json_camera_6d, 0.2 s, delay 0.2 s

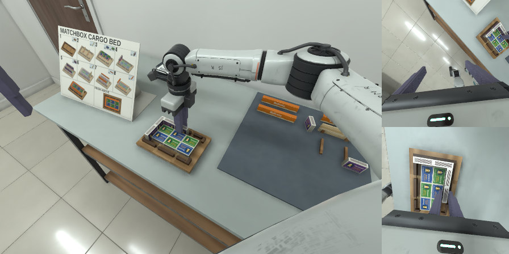R -33 0 640, 0 67 74, 51 -64 58, 19. L -380 -17 315, 0 67 74, 93 -28 25, 128. Base. Head -22 48. Camera 530, 0 -67 -74
{"right": {"position": [-0.033, 0.000, 0.640], "rotation": [-0.863, -0.376, 0.338, 0.506, -0.643, 0.575], "gripper": 0.019}, "left": {"position": [-0.380, -0.017, 0.315], "rotation": [-0.376, -0.689, 0.619, 0.927, -0.281, 0.250], "gripper": 0.128}, "base": [0.000, 0.000, 0.000], "head": [-0.384, 0.839]}

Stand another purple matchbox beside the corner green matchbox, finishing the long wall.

{"right": {"position": [0.000, -0.007, 0.607], "rotation": [-0.856, -0.386, 0.344, 0.517, -0.638, 0.570], "gripper": 0.019}, "left": {"position": [-0.380, -0.017, 0.315], "rotation": [-0.376, -0.689, 0.619, 0.927, -0.281, 0.250], "gripper": 0.128}, "base": [0.000, 0.000, 0.000], "head": [-0.386, 0.840]}
